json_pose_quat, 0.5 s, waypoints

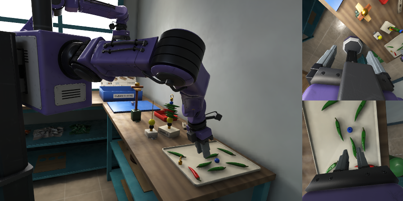R 402 -507 69, 33 -18 -93, -49 -87 0, 26. L 523 92 444, 0 0 -100, 0 -100 0, 94. Base. Camera -279 -709 426, 80 56 -23, 58 -81 6
{"right": {"position": [0.402, -0.507, 0.069], "rotation": [0.048, 0.949, -0.251, 0.184], "gripper": 0.026}, "left": {"position": [0.523, 0.092, 0.444], "rotation": [0.000, -1.000, 0.000, 0.000], "gripper": 0.094}, "base": [0.000, 0.000, 0.000]}

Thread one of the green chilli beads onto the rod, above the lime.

{"right": {"position": [0.403, -0.512, 0.022], "rotation": [0.049, 0.949, -0.250, 0.185]}}
